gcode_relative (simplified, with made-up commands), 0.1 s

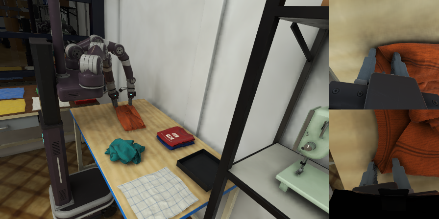R 356 217 20, 21 -1 -98, 3 -100 1, 31. L 484 190 22, 1 0 -100, -38 -92 0, 31. Base. Camera -220 -1237 711, 56 72 -41, 82 -57 11

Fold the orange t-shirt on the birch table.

T1 G91 G1 X0.0 Y-0.6 Z-3.3
T2 G91 G1 X0.5 Y-0.3 Z-2.6
